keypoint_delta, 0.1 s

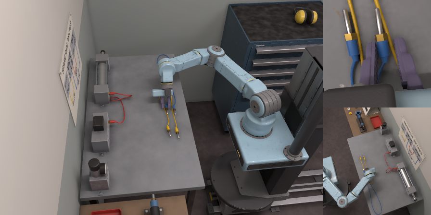R 54 1127 1061, 6 82 -56, -99 -1 -11, 21. Camera 1143, 1 73 68, 100 -2 0

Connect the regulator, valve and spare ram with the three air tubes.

R503501505497499499497499501
